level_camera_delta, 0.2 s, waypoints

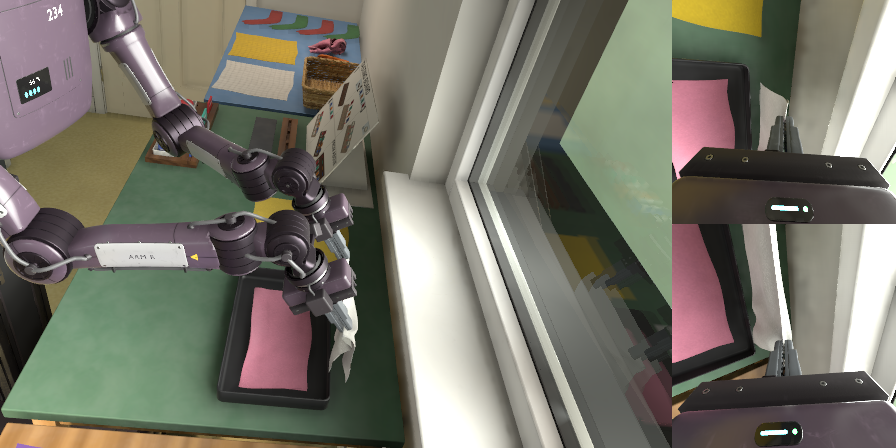R 123 681 602, 55 83 0, 83 -55 1, 2. L 122 680 781, 55 83 0, 83 -55 0, 2. Base. Camera 846, 10 61 78, 99 -16 0

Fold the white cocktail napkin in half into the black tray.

R512520500500500499498 L512521500500500499498 B500500500
